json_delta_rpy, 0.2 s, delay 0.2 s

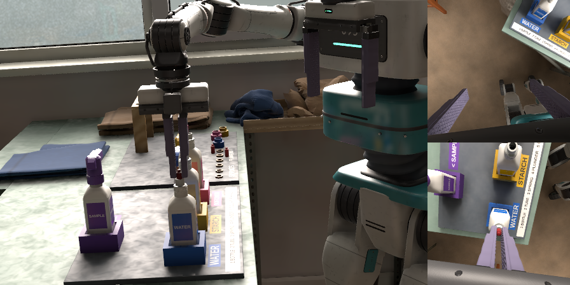R 582 -24 193, 1 0 -100, -81 58 -1, 10. L 360 187 333, 0 0 -100, 0 -100 0, 128. Base. Camera 1236 1092 610, -53 -80 -27, -82 57 -6

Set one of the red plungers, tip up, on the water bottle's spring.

{"right": {"grip": 0.17}}
